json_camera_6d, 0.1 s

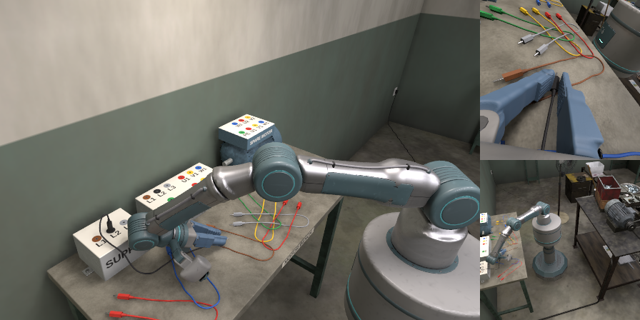R -58 240 978, 77 23 60, 46 46 -76, 11. Base. Camera 731, 4 -86 -52
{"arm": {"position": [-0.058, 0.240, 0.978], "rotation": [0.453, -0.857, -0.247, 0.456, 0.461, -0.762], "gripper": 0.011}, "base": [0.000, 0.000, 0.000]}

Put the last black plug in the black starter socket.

{"arm": {"position": [-0.059, 0.230, 0.973], "rotation": [0.468, -0.851, -0.240, 0.456, 0.465, -0.759], "gripper": 0.000}, "base": [0.000, 0.000, 0.000]}
